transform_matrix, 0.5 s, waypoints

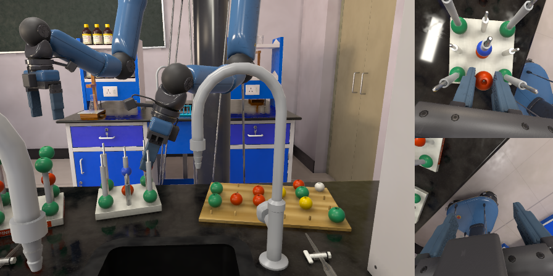R 487 -250 1002, 0 0 -100, -10 -99 0, 94. L 487 88 896, 21 -31 -93, -83 -56 0, 29. Base. Camera 1067 521 1135, -88 -40 -24, -41 91 -1
right matrix: 0.995 -0.102 -0.001 0.487 -0.102 -0.995 0.001 -0.250 -0.001 -0.001 -1.000 1.002; gripper: 0.094
left matrix: 0.517 -0.831 0.206 0.487 -0.769 -0.557 -0.314 0.088 0.375 0.004 -0.927 0.896; gripper: 0.029
base: 0.000 0.000 0.000

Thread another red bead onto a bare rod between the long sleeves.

right matrix: 0.995 -0.102 -0.001 0.487 -0.102 -0.995 0.002 -0.250 -0.002 -0.001 -1.000 1.002
left matrix: 0.514 -0.833 0.207 0.487 -0.772 -0.554 -0.312 0.088 0.375 0.001 -0.927 0.887; gripper: 0.044
